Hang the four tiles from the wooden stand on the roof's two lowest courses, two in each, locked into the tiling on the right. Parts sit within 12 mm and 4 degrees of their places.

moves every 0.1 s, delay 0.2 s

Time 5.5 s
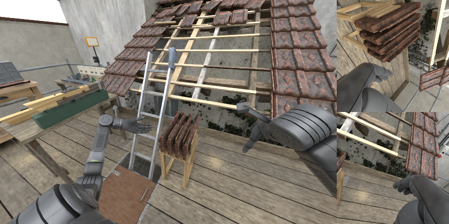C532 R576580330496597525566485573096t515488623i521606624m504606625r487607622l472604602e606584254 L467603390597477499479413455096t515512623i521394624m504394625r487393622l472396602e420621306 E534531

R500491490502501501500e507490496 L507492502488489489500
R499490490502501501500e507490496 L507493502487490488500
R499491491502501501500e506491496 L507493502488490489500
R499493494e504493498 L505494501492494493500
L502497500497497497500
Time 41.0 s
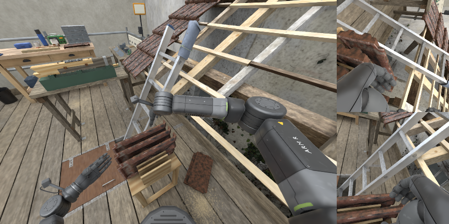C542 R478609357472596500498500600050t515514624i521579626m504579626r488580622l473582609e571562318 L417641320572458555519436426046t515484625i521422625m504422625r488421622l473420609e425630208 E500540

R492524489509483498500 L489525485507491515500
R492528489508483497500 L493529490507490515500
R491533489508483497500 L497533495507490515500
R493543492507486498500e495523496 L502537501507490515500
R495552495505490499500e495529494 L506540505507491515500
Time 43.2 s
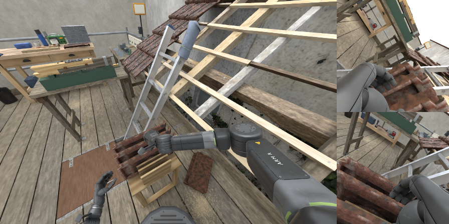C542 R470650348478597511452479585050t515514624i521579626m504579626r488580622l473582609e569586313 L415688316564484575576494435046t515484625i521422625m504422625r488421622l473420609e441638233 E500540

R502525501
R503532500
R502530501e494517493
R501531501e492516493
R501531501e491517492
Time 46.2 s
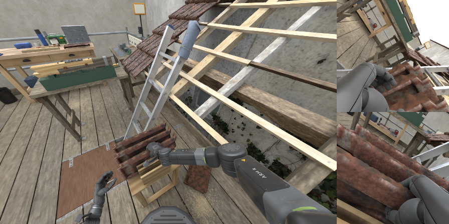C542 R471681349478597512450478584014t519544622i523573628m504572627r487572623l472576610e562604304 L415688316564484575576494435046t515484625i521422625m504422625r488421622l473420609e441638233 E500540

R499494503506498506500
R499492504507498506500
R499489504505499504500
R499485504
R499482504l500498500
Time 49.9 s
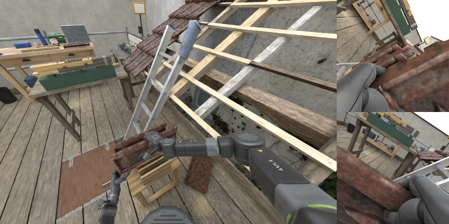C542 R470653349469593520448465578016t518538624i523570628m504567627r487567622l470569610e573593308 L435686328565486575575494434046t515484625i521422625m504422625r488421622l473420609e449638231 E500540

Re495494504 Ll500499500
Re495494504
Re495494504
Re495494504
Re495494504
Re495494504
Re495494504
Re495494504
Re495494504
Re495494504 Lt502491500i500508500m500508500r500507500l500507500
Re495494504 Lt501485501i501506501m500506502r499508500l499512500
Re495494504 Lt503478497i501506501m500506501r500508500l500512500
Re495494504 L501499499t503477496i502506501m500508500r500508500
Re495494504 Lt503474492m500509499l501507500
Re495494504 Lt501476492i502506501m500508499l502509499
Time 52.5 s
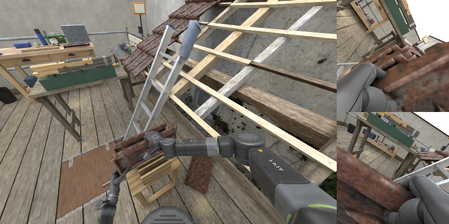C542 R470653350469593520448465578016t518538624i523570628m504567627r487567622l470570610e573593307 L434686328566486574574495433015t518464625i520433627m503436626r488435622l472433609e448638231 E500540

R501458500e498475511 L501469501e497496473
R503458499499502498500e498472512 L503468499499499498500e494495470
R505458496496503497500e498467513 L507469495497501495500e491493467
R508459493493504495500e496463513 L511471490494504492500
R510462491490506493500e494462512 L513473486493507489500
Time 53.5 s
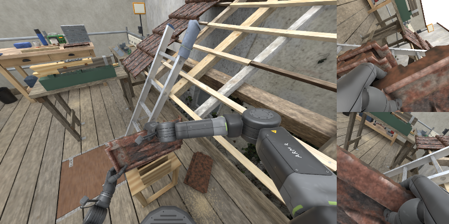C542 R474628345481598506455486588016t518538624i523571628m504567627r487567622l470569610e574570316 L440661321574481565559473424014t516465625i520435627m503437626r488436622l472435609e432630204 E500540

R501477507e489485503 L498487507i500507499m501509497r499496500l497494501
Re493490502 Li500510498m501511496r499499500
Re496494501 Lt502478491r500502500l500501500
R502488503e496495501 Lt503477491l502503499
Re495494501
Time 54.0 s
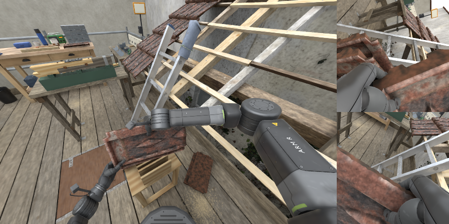C542 R475619346486599499466496594016t518538623i523571628m504568627r487567622l470569609e570563317 L439652323580474554543463418013t514462624i520434628m503434627r487432622l471429610e420628206 E500540

Re496495501
Re495493501
R501486503500502500500e493490502 L500497501500501499500
R502475505497505499500e492484502 L499485506498504497500e487497504
R503463509495510499500e489478503 L497472512497507494500e472492509
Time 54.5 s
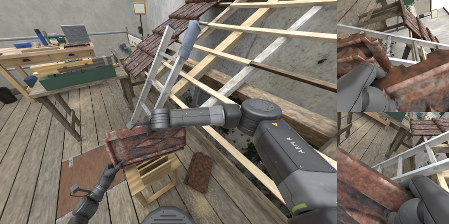C542 R475619346486599499466496594016t518538623i523571628m504568627r487567622l470570610e570564317 L439652324580474554543463418013t514462624i520434627m503434627r487433622l472431609e420628206 E500540

R503453512493514499500e486473502 L496462518496510492500r501503499l500503500e457486517
R504454513491516498500e483473502 L496463520494512490500r501505499l501504500e454484524
R505456513491517498500e482474501 L495464523493513489500r502507499l501506500e459485529
R506460513491518499500e481477501 L495468525493513488500r501508499l501506500
R507466512491519499500e483481500 L495472527493513488500r501509498l501506500
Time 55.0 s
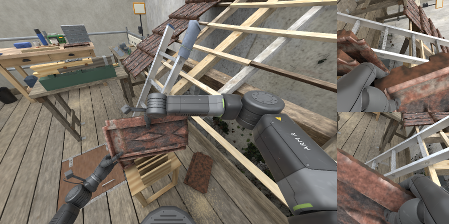C542 R475607349487599492481505598016t518539623i523571628m504568627r487568622l470570610e567556318 L437639330584469545528454416013t515462624i520434627m503434627r487433622l472432609e405623212 E500540

R507470511492520500500e483484500 L496476528493513488500r500510497l501506500e482493538
R507474511493520500500e484485500 L497479529493512488500e490497539
R508477510493520501500e485487499 L498482529492511488500e492497540
R508478510493520501500e485488499 L499482530491511487500
R508480510493520502500e486490499 L501483530490510487500
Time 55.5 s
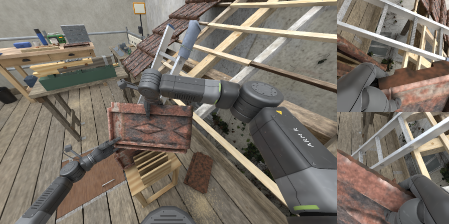C542 R477595353484597483512519598016t518539623i523571628m504569627r486568622l470571610e561549318 L435626343585458531500441420013t516463625i520435627m503435627r488434622l473433610e392618231 E500540

R509482509494521502500e487492499 L503485530490510488500r500501500l499500499
R510484509494521502500e488493499 L504485529489509489500r500501499l498497499
R510485508493520503500e490495499 L505486529488508489500i500510498r501502499l497496499
R511486508492520505500e494495499 L507487529487507490500m501512496r501505498l498500499
R511487507491519506500e497499499 L508488528487506492500t505476491r501509497l499505499
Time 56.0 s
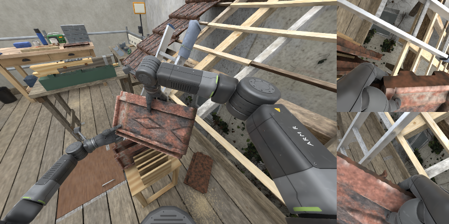C542 R480590357475595480541529586017t516539623i523571628m504570627r486570622l470573610e558547318 L435619357582448524475431432013t515463625i520435627m503434627r487432622l473430609e389614251 E500540

R511488506490518508500e500499499 L509488526486505494500r501511497l502509499
R511488506490517510500e504501499 L510488524486504495500
R511489505491516512500e508504500 L512488524486502495500r500502500l501503501
R512491504491515513500e512508500 L514490523486501496500m501510496r499503501l502504501
R512491504491515514500e513507500 L514489522486501497500t502475491
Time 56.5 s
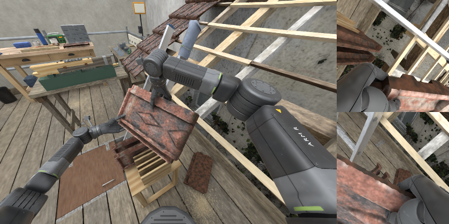C542 R484588361458588477559545567018t516539623i523572628m504571628r486571622l471573609e559548317 L438614372579444525460422452014t514464625i520436627m503435627r488434621l473432608e392609268 E500540

R511489504492515514500e515507498 L515487522486501499500t501475491r500506500l501506500
R511490503493516515500e515509499 L517488521485501499500r501508498l500507500
R512491503494516514500e517509498 L519488522485500500500m501511497r501509497l499508499
R511493503494515513500e515507498 L519488520486499500500
R507493501496510510500e509504499 L514489513491499500500
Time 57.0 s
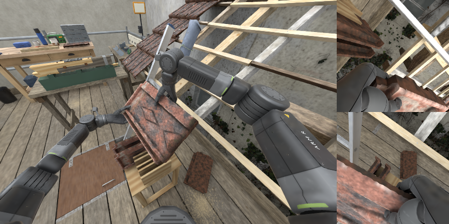C542 R488587363437575481562564545021t516538624i523574628m503573628r486572622l470573609e568553317 L444609384579449534457414473014t516464625i520436628m503435626r487434623l475432610e395602281 E500540

Re502502500 Lr501500499l498499499
L504495500497498498500i500509498r502500499
Lr502500498l498499499
Li500510498r502502498l498502500
L503496498t500487496i500505499m501506498r500501500l499502500
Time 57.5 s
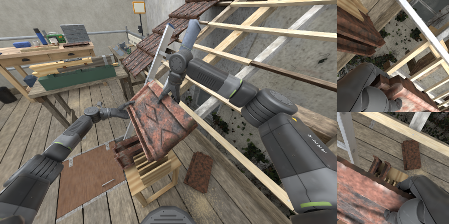C542 R491586364428568487561571535021t516538624i523575628m503574628r486573623l470573609e573555316 L448607390581455539459411483014t516465625i520436628m503435627r488433622l474430608e397598287 E500540

Lt500501500i500500499m500501500r499500501l500501500
Lt500501500i500499500m500499500r499499501l500500501
Lt500501500i500498500m500499500r499498500l500499500
L504497498t500500499i500498500m500498500r500498500l499498500
Lt500501500i500497500m500497500r500497500l499498500
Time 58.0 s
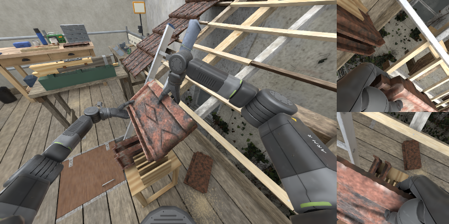C542 R491586364428568487561571535021t516538624i523575628m503574628r486573623l470574610e573555316 L448607390580455540458411483019t516468626i520434628m503434627r488432622l476428609e397598287 E500540

Lt499508499i500493499m500493499r500492500l498495500
R500491498 Lt499515498i500491498m501490498r500489500l497488501
Lt499515499i500490498m501488499r500488500l495480499
Li500494499m501494499r500492500l496486498
Lt500504501m500499500r500497500l497491497
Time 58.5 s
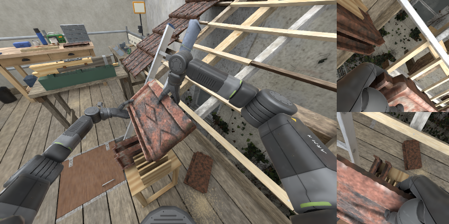C542 R490587364428568488561571535021t516538624i523575628m503574628r486573623l470574610e573555316 L449607390579454540457411483038t515478624i520426626m503425626r488421622l474415609e397598287 E500540

Lt500501500m500502500r500501500l498497499
Lr500503500l499501501
Lt500499500r500504500l499504502
L502501496501497498500r500504500
L503505495502495495500l499505502
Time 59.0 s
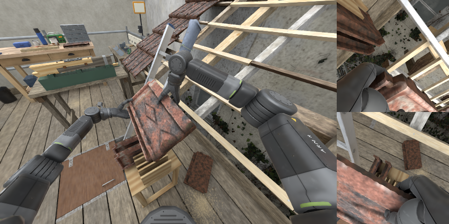C542 R490587364428568488561571535021t516538624i523575628m503574628r486573623l470574610e573555316 L449607390579454541457411483047t515485624i520422625m504422626r488418622l471402606e397598287 E500540

L505507493503494493500
L505507492503494493500l500505501
L507505488501494495500l501506502
L508502484499494497500
L509499482498495498500l500504501
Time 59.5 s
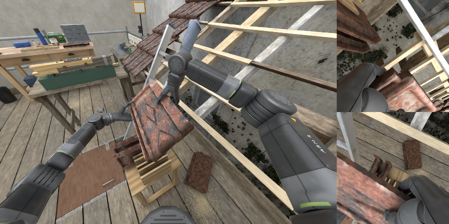C542 R490587364428568487561571535024t517537624i523577628m503575628r486574623l470573610e573556316 L450610388571445545451416476047t515484625i520422625m504422626r488421622l472409608e398605282 E500540

L509499482498496498500l500507502
L506499487498498499500
Ll500505501
hold
Ll500502500
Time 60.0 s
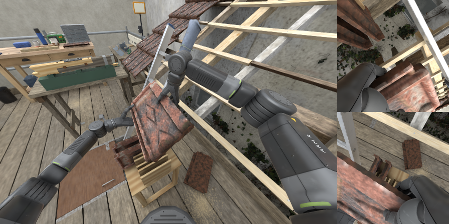C542 R490586364427568487561572535024t518537624i523578628m503576628r486574623l470572610e573556316 L453611382566444550450418474047t515484625i520422625m504422626r488421622l473415610e395609273 E500540

hold
L504497494498499499500
L508497486497498498500
L511496480496498497500
L511496478495498496500l500501501
L512496478495498496500l500502501
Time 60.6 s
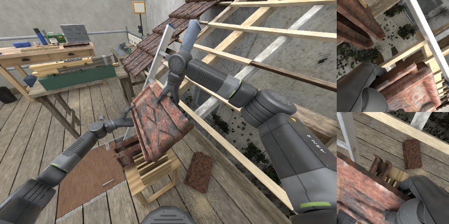C542 R490587364427568487561572535024t518537624i523578628m503576628r486574623l470572610e573555316 L454611380565444552449418475047t515484625i520422625m504422626r488421622l474417610e394609271 E500540

L512497478495497496500
L512496478496497497500l500503500
L511496478495497497500
L509497482496498497500
L506498490l499499500
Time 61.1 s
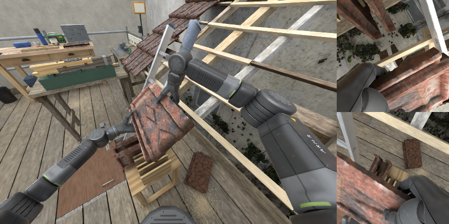C542 R490586364427567487560572534024t519538624i523578628m503576628r486573623l470572610e572556316 L459610369558443558445420477047t515484625i520422625m504422626r488421622l474419611e390610262 E500540

Ll499498500
hold
R503491500500501502500 Ll500499500
Ll500499500
Lt501491500i501507500m500507500r500507500l496497499
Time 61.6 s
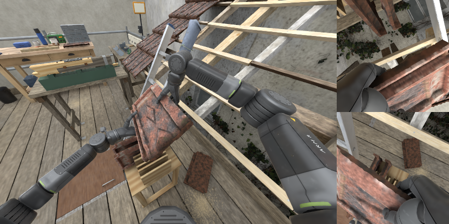C542 R490586364427567486560572534024t521539624i522579628m503576628r486573623l470570609e572556316 L461610365555443561443421478047t515484625i520422625m504422626r488421622l474417611e388610259 E500540

Lt501484500i502506501m500507501r499509500l494497499
Lt502478497i501506501m500507501r499509500l493498499
R503492500 Lt503478496i502506501m500507501r500508500l494512502
Lt503479495i501506501m499507501r501509499l495513502
Lt503480494i501506500m499508500r501510499l498512501
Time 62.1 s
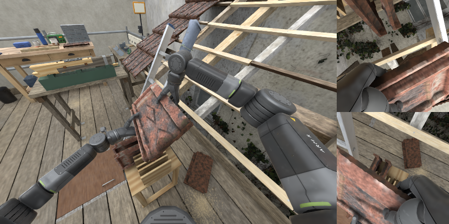C542 R490586364427567487561572534024t520538624i522579628m503576628r486573623l470570610e572555316 L461610365556443561443421478023t517465623i522427627m504428627r487429622l467414610e388610259 E500540

Lt502477492i499506501m500509499r501510498l501507500
Lt501476491i498508500m500510498l502503500
Ll501500500
Lt499476490
Lt498476490m501511497l499499500
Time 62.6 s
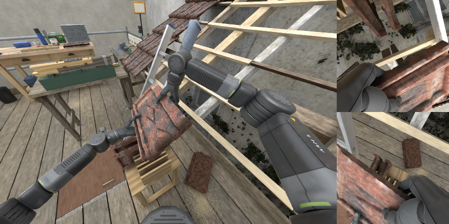C542 R490586364427567487561572534024t521538624i522579628m503576628r486572623l470569609e572555317 L461610365556444561444420478018t518460624i523426629m503428629r487430623l466429611e388610259 E500540

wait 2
R509489497504504507500 L500486502503504505500
R514485493507507511500e531508492 L500474506506507511500
R518484490508509514500e538510489 L501466508508508515500
R518485491507509515500e536510488 L503466506508508516500
R517488492506508515500e533513487 L502466504507507517500
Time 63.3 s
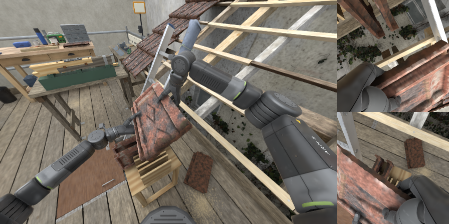C542 R491585363423564493558574535024t521539624i522579628m503576628r486572623l470569609e578557315 L461606366563446556450417477018t517459624i522426629m503428629r487430623l465427611e386605262 E500540

R515489493506507515500e531513486 L502464504506506517500
R515490493506506516500e529515485 L503464503506505517500e487459516
R515492494505505516500e527517484 L504464502505504518500e489460514
R514493496504504516500e523518484 L505462501505503519500
R513493497503503516500e521518484 L506461500504502519500
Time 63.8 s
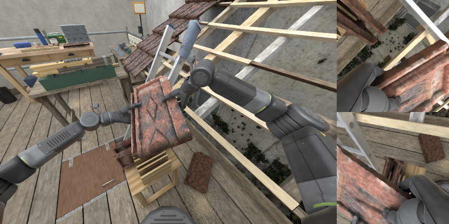C542 R497581360410543510543582538022t520540623i522579628m503575628r486572623l470570610e595564308 L463592369582461542473409469017t517459624i522425629m503428629r487430623l465427611e379588272 E500540

R511495497503503517500e520519483 L506462500504501519500
R510497497502502516500e517518484 L507466499504501518500
R507496498501501510500e510511490 L504475499502501512500
Re503504497
hold
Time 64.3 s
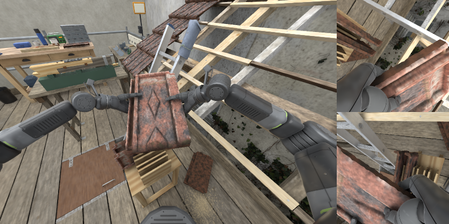C542 R501579358403517516522588541020t520541623i522579628m503575628r486572623l470571610e605574300 L466577369592487538503408461017t517459624i522425629m502427629r487430623l465427611e377572279 E500540

hold
R503497500
B500500498
L501494500 B499500492
L501494500500500500500 B498500482
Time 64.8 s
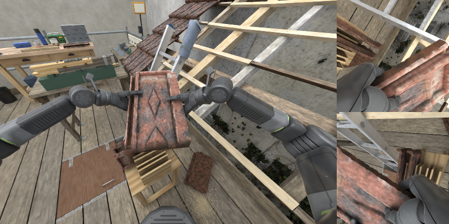C542 R501579358402513516519589542020t519542623i522579628m503575628r486572623l470571610e606575299 L466576368592491537506408461017t517459624i522425629m502427629r487430623l464427611e377570280 E500540

B497501472
B497501463
B496501455
B495500447
B493501439
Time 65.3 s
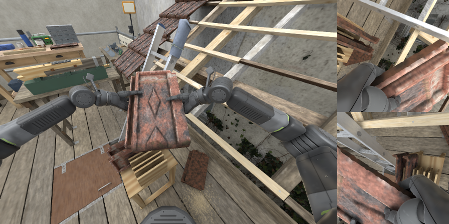C542 R501579358402513516519589542020t519542623i523579628m503575628r486572623l470572610e605575298 L466576368592491537507408461017t517459624i522425629m502427629r487430623l464427611e376570279 E500540

B493501432
L500493497 B492501427
B492501423
B492501420
B493502418
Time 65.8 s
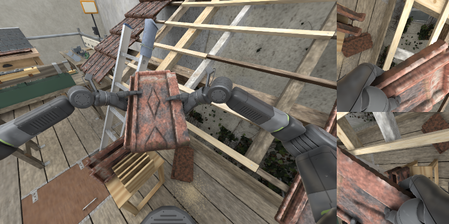C542 R500579358402513516519589542020t519542623i523579628m503575628r486572623l470572610e605575298 L465576368592490537506408460017t517459624i522425629m502427629r487430623l464427611e376570278 E500540

B492502416
B492502417
B492501417
B492501419
B492501423
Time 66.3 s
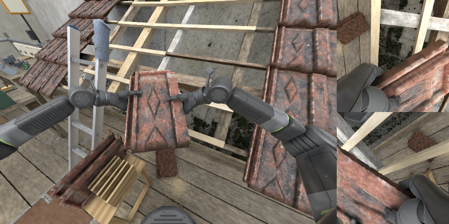C542 R500579358402513516519589542020t519542623i523579628m503575628r486572623l470572610e605575298 L465576368592491537507408461017t517459624i522425629m502427629r487430623l464427611e376570278 E500540

B493501428
B494501433
B495501439
B495501447
B496501456
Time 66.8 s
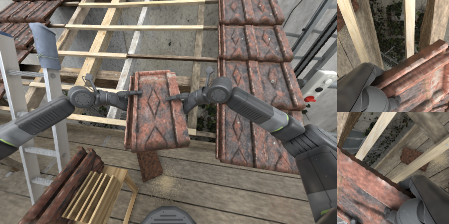C542 R500578359402513516518589542020t519542623i523579628m503575628r486572623l470572610e603575300 L465575369592491537507409460017t517459624i522425629m502427629r487430623l464427611e374571280 E500540

B496501464
B496501473
B496500482
B498500492
hold
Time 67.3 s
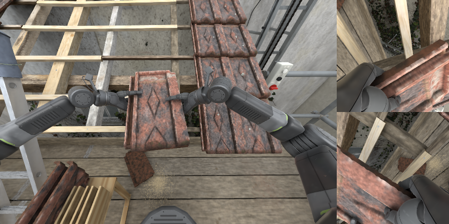C542 R500579359402513516519589542020t519542622i523579628m503575628r486572623l470572610e605575299 L465576369592490537506408460017t517459624i522425629m502427629r487430623l464427611e376571280 E500540

hold
hold
hold
hold
R511512505504503501500 L512511510504503502500
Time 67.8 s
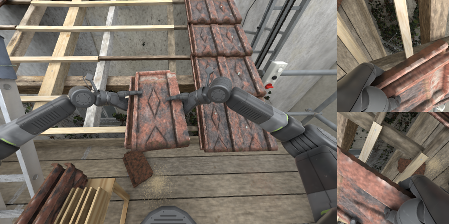C542 R500579359402513516519589542020t519542622i523579628m503575628r486572623l470572610e605575299 L466576369592490537506408460017t517459624i522425629m502427629r487430623l464427611e376571280 E500540

R519530511508507502500 L522525520508507503500
R525543515509508503500 L529534526508509504500
R523540515509507504500 L528530526509509504500
R521538515509507504500 L526529525509508504500
R518537515508506503500e504522483 L523529524508508503500
